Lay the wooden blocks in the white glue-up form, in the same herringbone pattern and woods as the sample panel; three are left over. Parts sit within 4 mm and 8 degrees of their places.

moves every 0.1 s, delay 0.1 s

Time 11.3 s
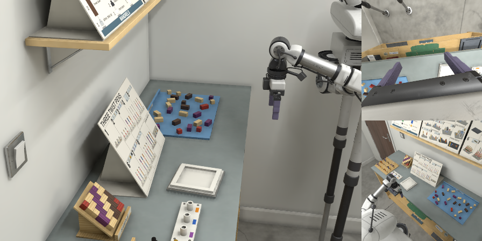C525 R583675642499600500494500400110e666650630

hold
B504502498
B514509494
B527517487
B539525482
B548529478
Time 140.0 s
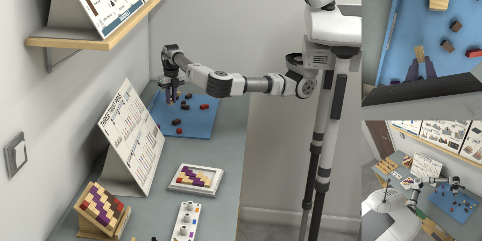C525 R490714751500600500586500552018e536662673

R513500434500466499500
R513500434499466499500
R513501434499467500500
R513501435499467500500
R513500435500466500500e541501460
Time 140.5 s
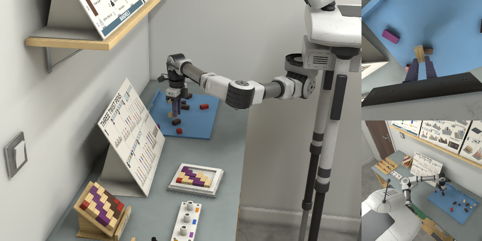C525 R497714714499600500537500593018e553662647

R513500435500466499500e542502464
R513500435500467499500e543500468
R513500435499467500500e543499472
R512499435499466500500
R512500435500466500500
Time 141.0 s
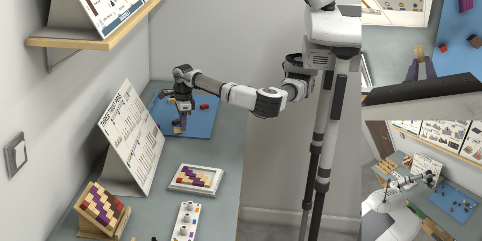C525 R503714684500600500484500599018e574662629

R512500434500467500500
R513500434499467500500
R513501435499467499500
R513502435499467499500
R512503437500468500500
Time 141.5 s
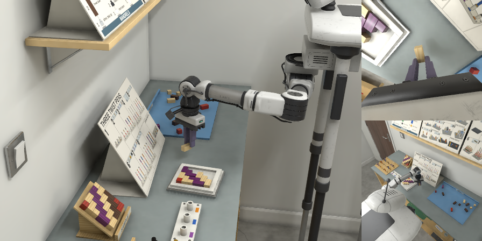C525 R509714650500600500431500572018e594661620

R511503441499469500500e524505494
R509504451499474500500e517506496
R507504463499481500500e511501498
R504502477499489500500e507500499
R502500488499494500500e502499500
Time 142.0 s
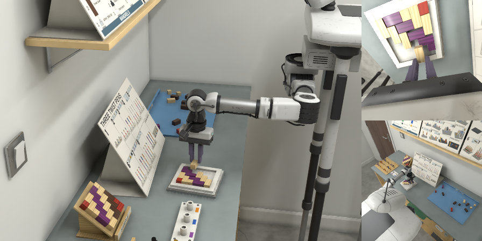C525 R514716622500600500404500529018e604663618

R501500496500498500500
hold
hold
hold
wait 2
R500501501
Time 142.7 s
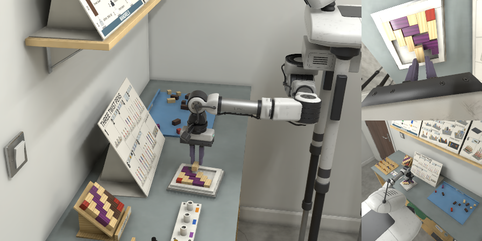C525 R515716620500600500404500526018e605662618

R500502501
R500504500
R500504500
R500504500
R500504500
